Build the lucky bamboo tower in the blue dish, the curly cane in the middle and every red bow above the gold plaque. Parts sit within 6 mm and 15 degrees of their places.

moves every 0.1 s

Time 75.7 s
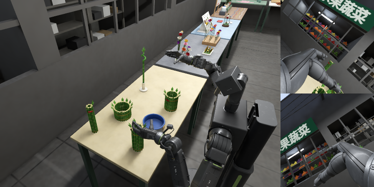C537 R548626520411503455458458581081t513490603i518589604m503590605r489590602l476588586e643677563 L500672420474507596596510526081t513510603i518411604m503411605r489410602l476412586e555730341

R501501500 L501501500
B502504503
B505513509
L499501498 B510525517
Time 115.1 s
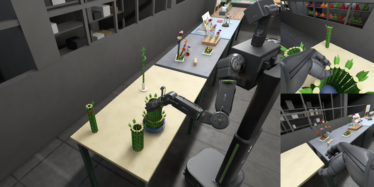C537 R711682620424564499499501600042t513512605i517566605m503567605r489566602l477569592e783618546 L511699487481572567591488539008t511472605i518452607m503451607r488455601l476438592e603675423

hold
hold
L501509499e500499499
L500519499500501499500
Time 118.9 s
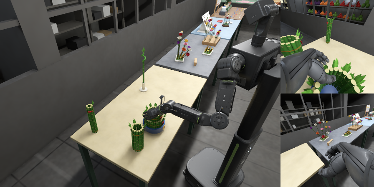C537 R711682620424564499499501600042t513512605i517566605m503567605r489566602l477569592e783618546 L511715487481572567592488539042t513488605i518433605m503433605r489433602l477430592e605678426

L486455498493503494500
L474460497488505490500
L465469496484507487500
L460476495482508486500
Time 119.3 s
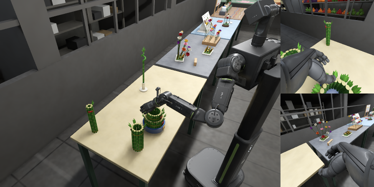C537 R711682620423564499499501600042t513512605i517566605m503567605r489566602l477569592e783618546 L505702486490580559592484536042t513488605i518433605m503433605r489433602l477431592e592669423

L460480493480508485500
L461483490480508486500e438448511
L463485487479507486500
L464487486479507487500
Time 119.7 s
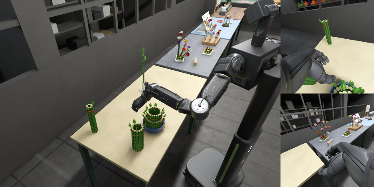C537 R711682620424564499499501600042t513512605i517566605m503567605r489566602l477569592e783618546 L493697483509591540592477532042t513488605i518433605m503433605r489433602l477431592e571654426

L467489484479507488500e452442523
L469490480479507489500
L471491474479507489500
L472492470479506490500
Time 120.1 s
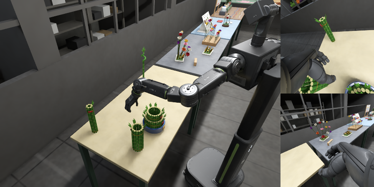C537 R711682620424564499499501600042t513512605i517566605m503567605r489566602l477569592e783618546 L484694477524596517591472530042t513488605i518433605m503433605r489433602l477431592e558638434

L477495469478507490500e479501537
L482499471478507490500e482503537
L487501471477508490500e485494532
L492501469477508490500e486487527
